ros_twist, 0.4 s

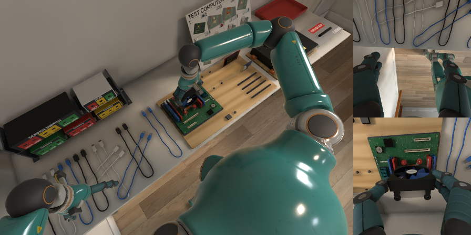R 457 -106 155, 1 0 -100, 1 100 0, 84, tips 0 -52 145, 12 49 146, -12 49 147. L 303 384 218, 0 0 -100, 0 -100 0, 126, tips 0 75 145, 12 -74 147, -12 -74 147. Base. Camera 133 149 795, 38 -21 -90, -58 -81 -5

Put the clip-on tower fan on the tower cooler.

right_twist: {linear: {x: 0.003, y: 0.003, z: -0.017}, angular: {x: -0.02, y: -0.04, z: 0.00}}
right_gripper: {position: 0.069}
right_thumb: {thumb_x: 0.000, thumb_y: 0.000, thumb_z: 0.000}
right_index: {index_x: 0.000, index_y: 0.000, index_z: 0.000}
right_middle: {middle_x: 0.000, middle_y: 0.000, middle_z: 0.000}
left_twist: {linear: {x: 0.000, y: 0.000, z: 0.000}, angular: {x: 0.00, y: 0.00, z: 0.00}}
left_gripper: {position: 0.126}
left_thumb: {thumb_x: 0.000, thumb_y: 0.000, thumb_z: 0.000}
left_index: {index_x: 0.000, index_y: 0.000, index_z: 0.000}
left_middle: {middle_x: 0.000, middle_y: 0.000, middle_z: 0.000}
cmd_vel: {linear: {x: 0.000, y: 0.000}, angular: {z: 0.000}}
